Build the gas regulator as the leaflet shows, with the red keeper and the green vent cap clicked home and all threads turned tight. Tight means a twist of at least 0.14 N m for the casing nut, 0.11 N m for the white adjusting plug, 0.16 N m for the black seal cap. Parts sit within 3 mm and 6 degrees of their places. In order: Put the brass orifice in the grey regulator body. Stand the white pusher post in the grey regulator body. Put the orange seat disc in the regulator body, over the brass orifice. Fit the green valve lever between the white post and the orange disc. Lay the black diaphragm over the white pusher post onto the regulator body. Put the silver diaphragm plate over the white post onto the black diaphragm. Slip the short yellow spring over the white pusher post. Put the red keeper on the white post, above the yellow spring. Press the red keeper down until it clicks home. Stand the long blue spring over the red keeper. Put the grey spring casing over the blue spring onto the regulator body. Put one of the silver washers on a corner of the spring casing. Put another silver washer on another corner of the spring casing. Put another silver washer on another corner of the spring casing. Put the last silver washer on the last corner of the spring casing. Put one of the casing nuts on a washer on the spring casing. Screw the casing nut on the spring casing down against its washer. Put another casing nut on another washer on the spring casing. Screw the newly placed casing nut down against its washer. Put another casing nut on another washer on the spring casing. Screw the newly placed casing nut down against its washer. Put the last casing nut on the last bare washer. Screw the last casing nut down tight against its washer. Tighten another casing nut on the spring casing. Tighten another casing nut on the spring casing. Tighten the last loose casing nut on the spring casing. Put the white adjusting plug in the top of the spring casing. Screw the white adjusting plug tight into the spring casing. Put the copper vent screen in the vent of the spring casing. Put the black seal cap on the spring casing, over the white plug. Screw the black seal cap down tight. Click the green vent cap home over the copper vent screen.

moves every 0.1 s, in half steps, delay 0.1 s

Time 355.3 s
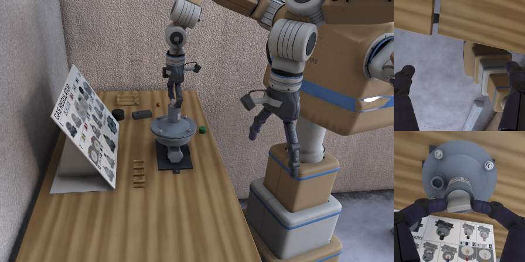C530 R490628520501600500532500405031t500476630i500523630e506534567 L547597406500600500459500591126t500575646i500426647e600517398

R504498502500384500500e503494495
R504496502500386500500e499504496
R501496502500388500500
R501498502500388500500e499504496
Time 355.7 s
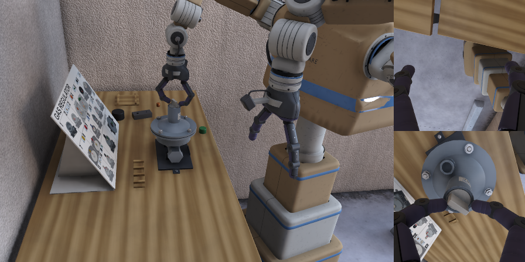C530 R490628520500600501596500471031t500476630i500523631e507533567 L547597406500600500459500591126t500575646i500426647e600517398

R501498502500384500500
R501498502500386500500e499504496
R503498503500386500500
R503498503499386498500e499504498
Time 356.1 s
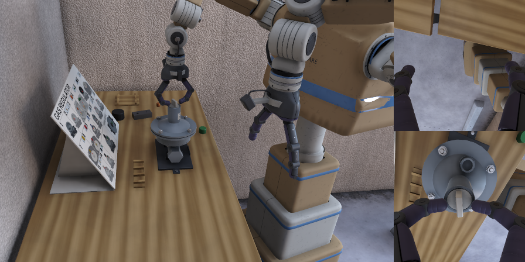C530 R490628520500600501585500553031t500476630i500523631e507532566 L547597406500600500459500591126t500575646i500426647e600517398

R501496502500386500500
R501496502500386500500e499504496
R503496500500384500500e496508498
R503498503500384500500
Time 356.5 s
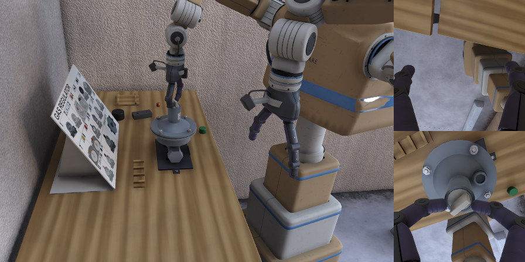C530 R490628520500600501516499599031t500476630i500523631e507532566 L547597406500600500459500591126t500575646i500426647e600517398

R503500503500386500500e499504496
R503498500500384500500
R501498502499386498500
R501496502500384500500
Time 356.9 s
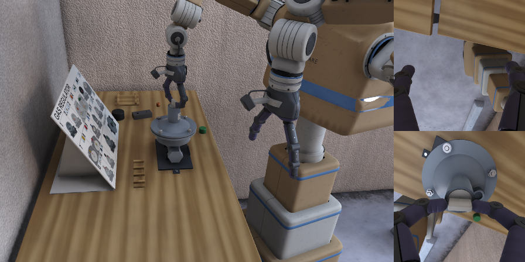C530 R490628520500600501444500583031t500476630i500523631e507532566 L547597406500600500459500591126t500575646i500426647e600517397

R503496503500392500500
R504498502500432500500
R503498500500476500500
R501498502
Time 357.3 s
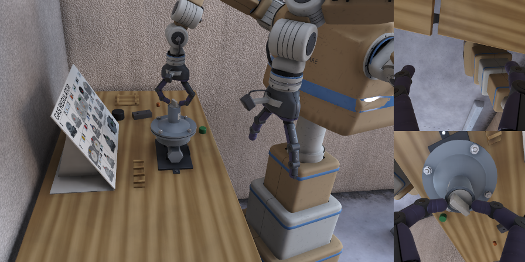C530 R490628520500600500403500525031t500476630i500524631e509529565 L547597406500600500459500591126t500575646i500426647e600517398

hold
Rt500506500i500495500
hold
Ri500495500
Rt500502500i500495500
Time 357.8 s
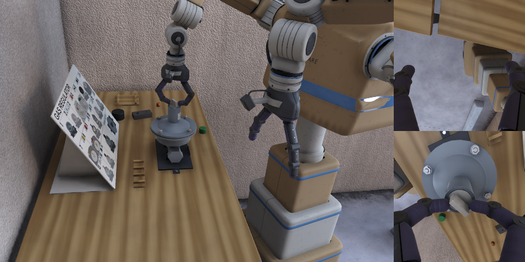C530 R490628520500600501403500525023t500481630i500520631e509529565 L547597406500600500459500591126t500575646i500426647e600517398

Rt500502500i500495500
Ri500495500
Rt500503500i500498500
Rt500500499i500498499
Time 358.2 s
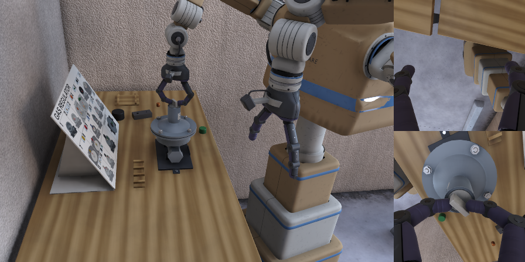C530 R490628520500600501403500525016t500483630i500516631e509529565 L547597406500600500459500591126t500575646i500426647e600517398

Rt500502498i500494496
Rt500502498i500493496
R503498503500508500500i500495497
R504496502500544500500i500495498
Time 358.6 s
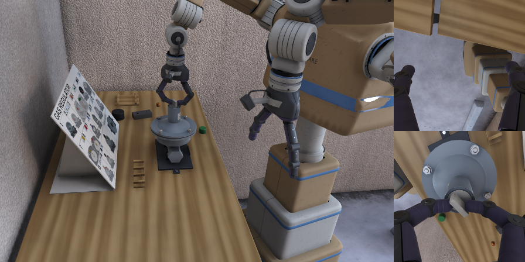C530 R490628520500600501403500525013t500484629i500514630e509529565 L547597406500600500459500591126t500575646i500426647e600517398

R504496502500584500500t500502500i500495498
R504498502500602500500t500503499i500493497
R504498502498608501500t500503499i500492496
R503498500498608501500t500503498i500491495
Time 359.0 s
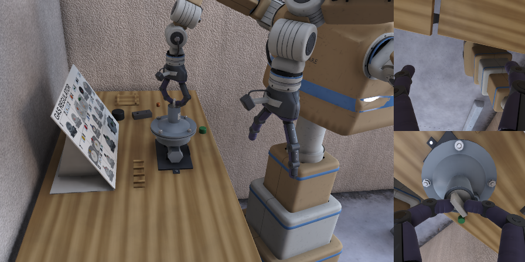C530 R490628520500600501421500561011t500485629i500513630e507532566 L547597406500600500459500591126t500575646i500426647e600517397

R503498500500608500500t500503498i500491495
R502496499500606500500t500504498i500490495
R502496499501608502500i500492495
R502496499501608502500t500506498i500490495
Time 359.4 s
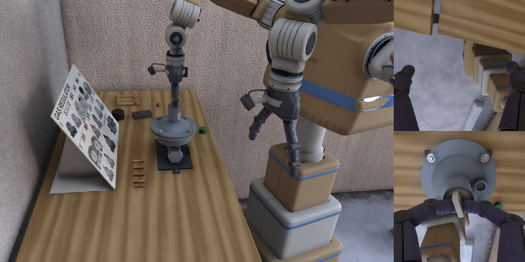C530 R490628521501600500498500600006t500487628i500510629e505536568 L547597406500600500459500591126t500575646i500426647e600517397

R502496499498606501500
R502496499498606501500i500490495e500502497
R503498500500608500500t500505498i500489495
R503498500500606500500e501500492
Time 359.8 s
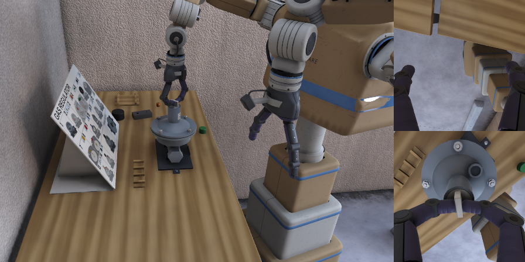C530 R490628520500600500571500571005t500489628i500510629e504539569 L547597406500600500459500591126t500575646i500426647e600517398

R501498502500606500500t500506497i500489494e500498494
R501498502501606502500i500489494
R501498502501606502500e501502492
R501498502500606500500
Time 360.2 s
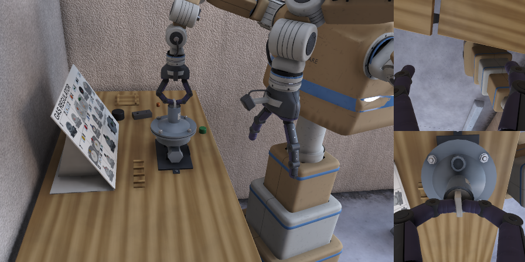C530 R490628520500600500600500509004t500489629i500509630e504539569 L547597406500600500459500591126t500575646i500426647e600517398

R501498502500606500500e502498496
R503498503500604500500
R503498503500606500500e500498494
R503498503500608500500
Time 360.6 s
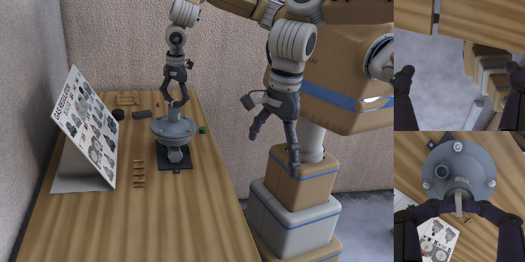C530 R490628520500600500571500429004t500489629i500509630e504539568 L547597406500600500459500591126t500575646i500426647e600517398

R503498503501606502500e500500497
R503498503500604500500e502498493
R504498502500606500500
R504498502500606500500e500500497
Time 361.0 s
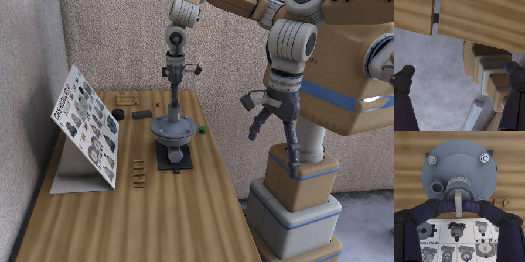C530 R490628520500600501499501400004t500489629i500509630e504538568 L547597406500600500459500591126t500575646i500426647e600517397

R504498502500606500500
R504498502501606502500e497510497
R504498502501602502500
R504498502500560500500
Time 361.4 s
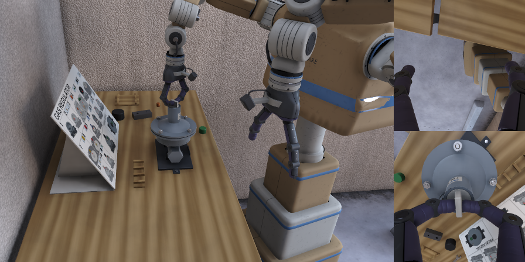C530 R490628520500600501435501424004t500489629i500509630e504539568 L547597406500600500459500591126t500575646i500426647e600517398

R504498502498522501500
hold
hold
R504498502499496498500t500505498i500491496
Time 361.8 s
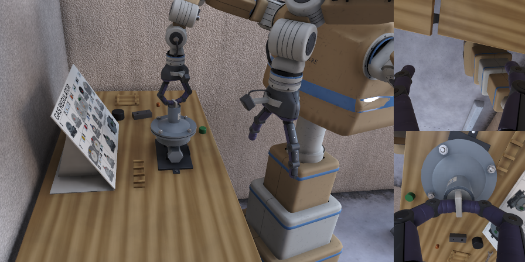C530 R490628520500600500411500454004t500489629i500509630e504541569 L547597406500600500459500591126t500575646i500426647e601517398

R504498502499486498500t500502499i500497499
R506498500502448499500t500499500i500501500
R504498499500410500500t500496500i500503500e506486485
R503498500500392500500t500494500i500505500
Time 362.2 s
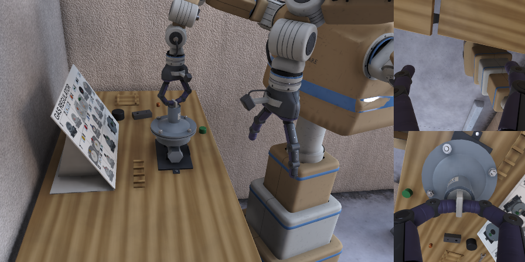C530 R490628520500600500420501440005t500489629i500510630e504540569 L547597406500600500459500591126t500575646i500426647e601517398

R501496502500390500500t500487501i500513500
R501498502500390500500t500490501i500514499e507484489
R501498502500390500500t500494501i500510500
R504498502500388500500t500499500i500503500
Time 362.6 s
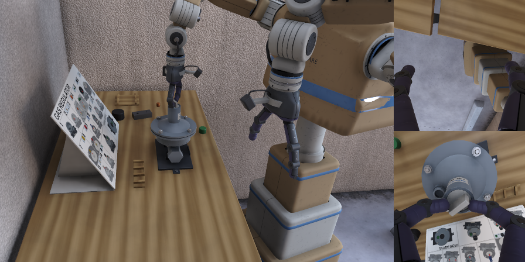C530 R490628520500600501490501401027t500477630i500521630e505536568 L547597406500600500459500591126t500575646i500426647e600517398

R501496502500388500500i500499500e509482489
R501496502499390498500t500501500i500498500e505492493
R501496502500388500500
R501498502500388500500e499504496
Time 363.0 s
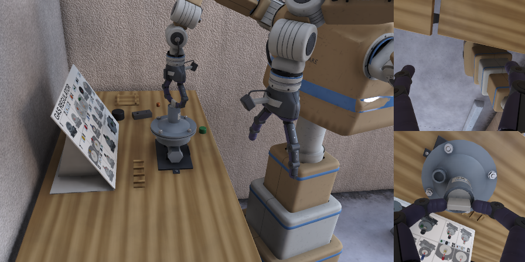C530 R490628520500600500567500425031t500476630i500524630e507533567 L547597406500600500459500591126t500575646i500426647e600517398

R504498502500398500500
R504498502500436500500
hold
R501496502500496500500
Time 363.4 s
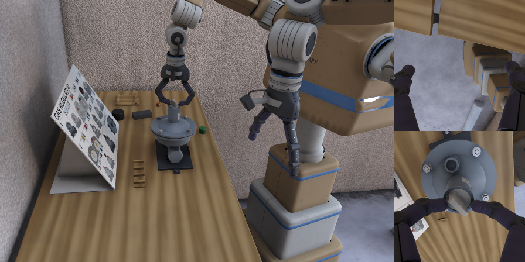C530 R490628520500600500599500486030t500477630i500523630e507532566 L547597406500600500459500591126t500575646i500426647e600517398

hold
R501498502
Rt500504500i500496500
hold
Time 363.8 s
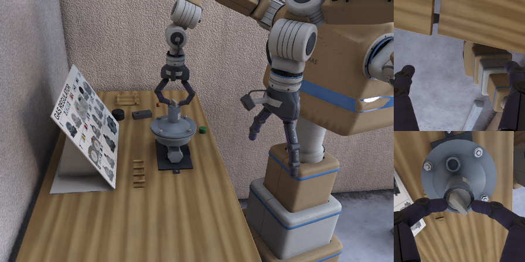C530 R490628520500600500599500488030t500477630i500523630e507532566 L547597406500600500459500591126t500575646i500426647e600517398

Ri500495500
Rt500503500i500496500
Ri500496500
Rt500503500i500496500
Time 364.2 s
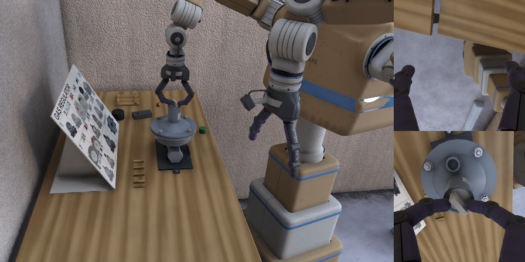C530 R490628520500600500599500488020t500481630i500518630e507532566 L547597406500600500459500591126t500575646i500426647e600517398

Rt500503500i500496500
Rt500503500i500496500
Rt500504500i500495500
Rt500501500i500501500
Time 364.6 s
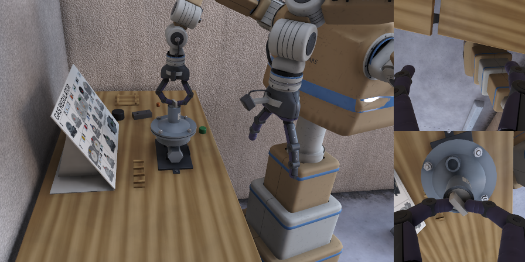C530 R490628520500600500599500487013t500485630i500514631e507532566 L547597406500600500459500591126t500575646i500426647e600517398

Rt500501498i500496498
Rt500503497i500493496
R503498503500504500500t500504497i500491495
R501498502500522500500t500503499i500493497
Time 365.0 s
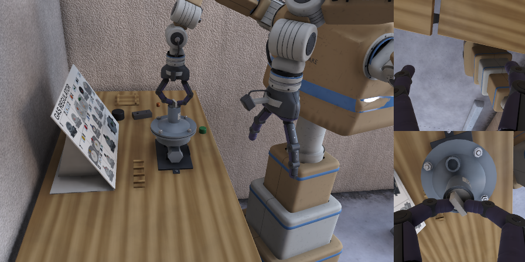C530 R490628520500600501599500487010t500486629i500513630e507532566 L547597406500600500459500591126t500575646i500426647e600517398

R501496502500540500500t500503499
R501496502500550500500t500503499i500495498
R501498502500552500500t500504498i500494497
R503498503500550500500i500493497
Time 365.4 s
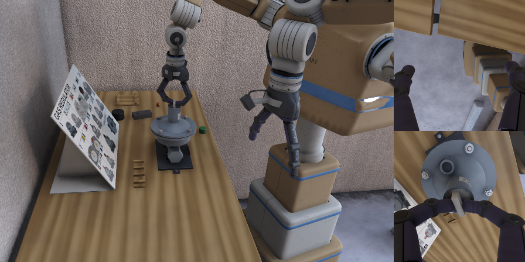C530 R490628520501600501591500459007t500487629i500511630e506534567 L547597406500600500459500591126t500575646i500426647e600517398

R503498503498550501500
R503498503500552500500
R503498503500552500500t500505498i500491496
R503498503501550502500t500506497i500490494
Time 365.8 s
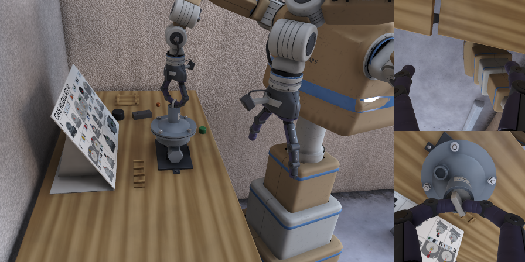C530 R490628520501600500569500428008t500487630i500511630e505536568 L547597406500600500459500591126t500575646i500426647e600517398

R503498503500548500500t500507496i500488493
R503500503500536500500t500508496
R503498503500526500500
R501498502500494500500
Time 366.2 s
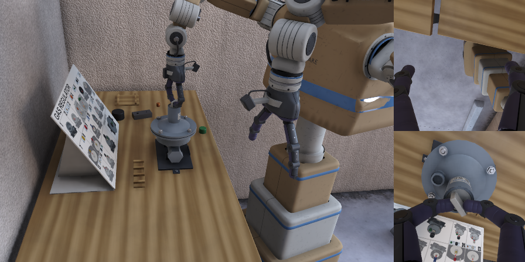C530 R490628520500600501544500410010t500486630i500512631e505538568 L547597406500600500459500591126t500575646i500426647e600517398

R501498502
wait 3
Rt500505497i500491495
Rt500501499i500498499
Rt500498500i500501500
Rt500496500i500504500
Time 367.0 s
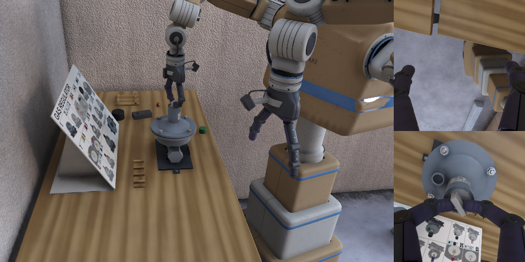C530 R490628520500600501548500413009t500486630i500512631e505538568 L547597406500600500459500591126t500575646i500426647e600517398

Rt500493500i500508500
Rt500491500i500512500
Ri500509500
Ri500505500
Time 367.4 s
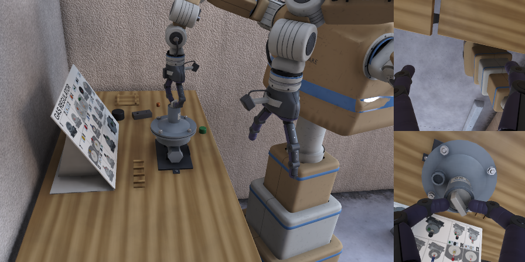C530 R490628520500600501548500412027t500478631i500521631e505538568 L547597406500600500459500591126t500575646i500426647e600517398

Ri500501500
hold
R503492500
R503476500
R499456508
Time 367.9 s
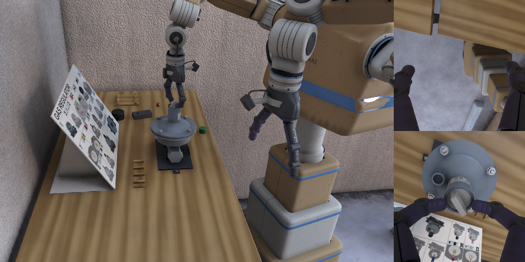C530 R490627520500600501548500412032t500475630i500524631e505537568 L547597406500600500459500591126t500575646i500426647e600517398

R493444532500504500500e514460522
R487450558502510499500e515458542
R480490588502516499500e505488564
R476534604500518500500e495522578
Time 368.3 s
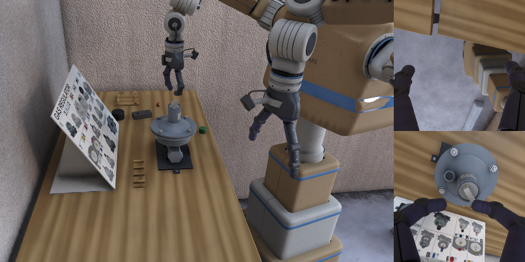C530 R488617526500600501545500411032t500475630i500524631e507530574 L547597406500600500459500591126t500575646i500426647e600517398

R475552610500520500500e493542585
R475554613500520500500
R477550609500518500500
R478550607501518502500
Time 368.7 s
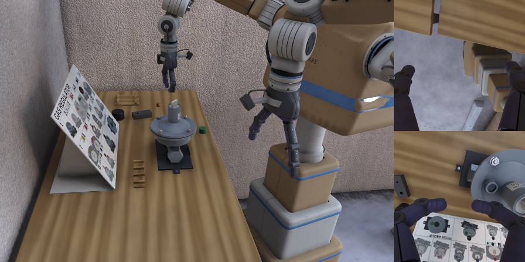C530 R482627550501600500532500405032t500475630i500524631e507537593 L547597406500600500459500591126t500575646i500426647e600517398

R477550609501520502500
R477550609501520502500
R475550607501520502500e517550554
R477552609501520502500
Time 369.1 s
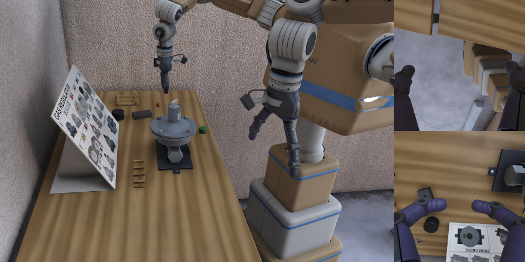C530 R477639573501600500518500402032t500475630i500524631e510546609 L547597406500600500459500591126t500575646i500426647e600517398

R478550607501518502500
R477552609501520502500e512544527
R475550607501520502500e507546515
R476552604501518502500e500546503
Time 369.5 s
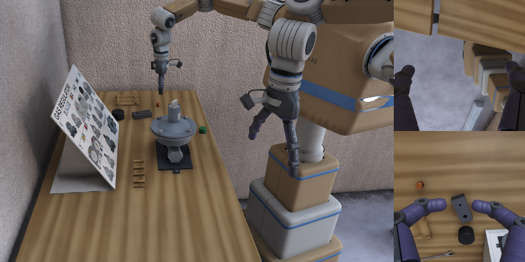C530 R471651597501600500503500400032t500475630i500524631e514556618 L547597406500600500459500591126t500575646i500426647e600517398

R480560591501516502500e495548488
R486564564500512503500
R493556532500506503500
R499540508
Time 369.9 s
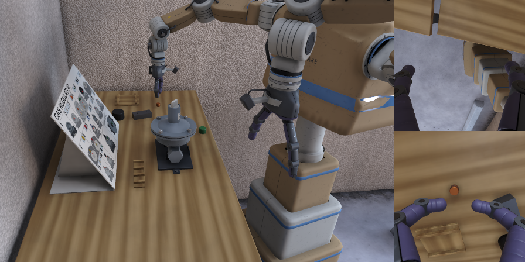C530 R467664617501600500491500400032t500475630i500524631e514566617 L547597406500600500459500591126t500575646i500426647e600517398

R502516496
R503502495501500502500
hold
hold
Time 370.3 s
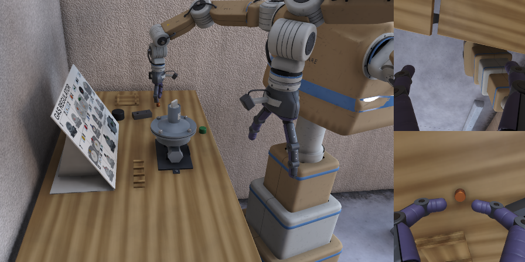C530 R466670618501600500490500400032t500475630i500524631e513569615 L547597406500600500459500591126t500575646i500426647e600517398

hold
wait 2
R505494496
hold
hold
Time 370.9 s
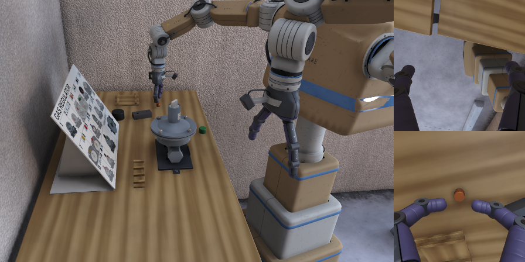C530 R466670618500600500490500400032t500475630i500524631e513569615 L547597406500600500459500591126t500575646i500426647e600517398

hold
R503508500t500506500i500495500
R503522500
R503528500i500495500
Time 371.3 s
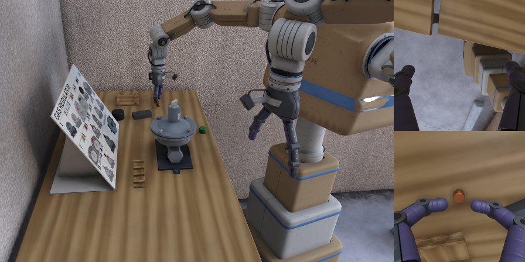C530 R466672618500600500490500400026t500478631i500521631e513570615 L547597406500600500459500591126t500575646i500426647e600517398

R503526500t500503500i500495500
R504514499i500495500
Rt500502500i500495500
Rt500503500i500495500
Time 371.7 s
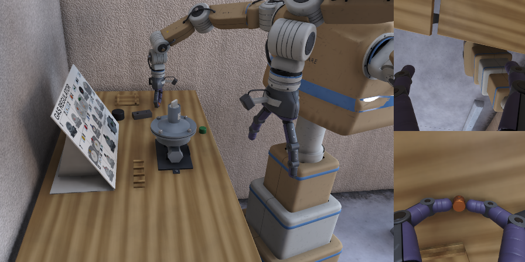C530 R466677618501600500490500400016t500482631i500516631e512574612 L547597406500600500459500591126t500575646i500426647e600517398

Rt500504500i500495500
Rt500501498i500498498
Rt500502497i500495496
R504486499t500504496i500492494
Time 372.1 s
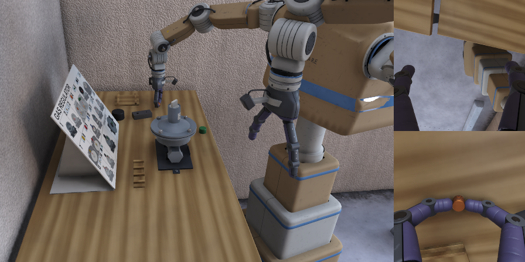C530 R466676618500600500490500400014t500483630i500514631e512574612 L547597406500600500459500591126t500575646i500426647e600517398

R503468497i500493496
R507444486500496500500t500505498i500492497
R514422467500486500500
R521418438500474500500
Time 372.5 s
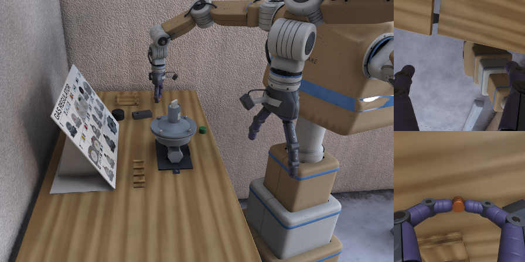C530 R467668616500600500493500400012t500484629i500513630e513569615 L547597406500600500459500591126t500575646i500426647e600517398

R529432410500462497500
R533444393500452497500
R533450388500450497500e484470475
R533452388499452498500
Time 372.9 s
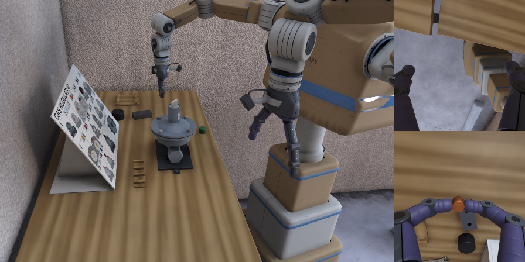C530 R472655597500600501523501403012t500484629i500512630e515561619 L547597406500600500459500591126t500575646i500426647e600517398

R533452388499452498500
R535452387499450498500
R533452388500450497500e469464435
R533452388499450498500e471452425
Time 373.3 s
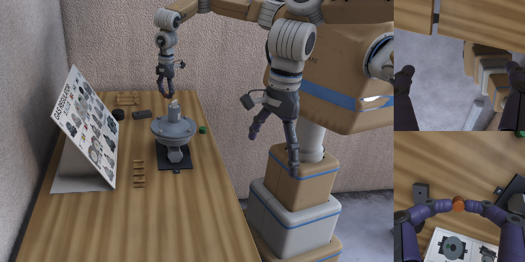C530 R478646575500600501552501415012t500484629i500512630e510555612 L547597406500600500459500591126t500575646i500426647e600517398

R535452389499452498500
R535450387499452498500e479454410
R533452388500452500500e485454405
R528468397500456500500e489472410
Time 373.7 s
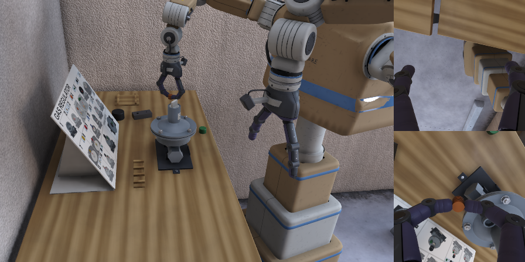C530 R485635548500600501582500443012t500484629i500512630e505545595 L547597406500600500459500591126t500575646i500426647e600517398

R522494408499462498500e490494414
R513518434499474498500
R503532466
R498530488
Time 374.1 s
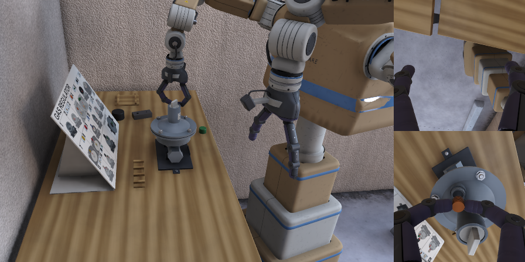C530 R489635530501600501594500465012t500484629i500512630e503542578 L547597406500600500459500591126t500575646i500426647e600517398

R498514501
hold
hold
hold
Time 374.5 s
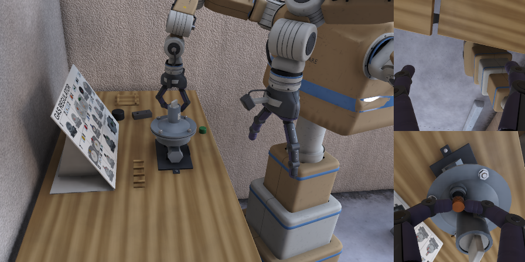C530 R488638530501600501594500465012t500484629i500512630e502545576 L547597406500600500459500591126t500575646i500426647e600517398

hold
hold
R501498504
hold
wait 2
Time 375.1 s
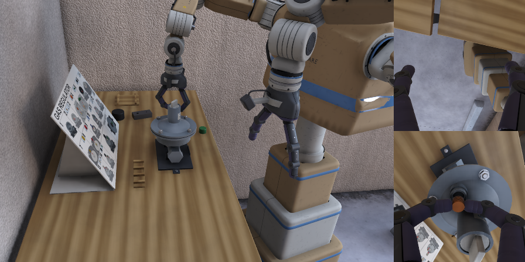C530 R488639530500600501593500465012t500484629i500512630e502545576 L547597406500600500459500591126t500575646i500426647e600517398

R504502505
R505506506499500498500
R504506505
R501504502
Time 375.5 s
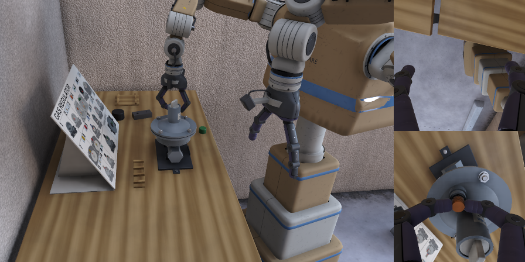C530 R489639531501600500594499465012t500484629i500512630e502545577 L547597406500600500459500591126t500575646i500426647e600517398

hold
R502500499
R502500499
R503500500
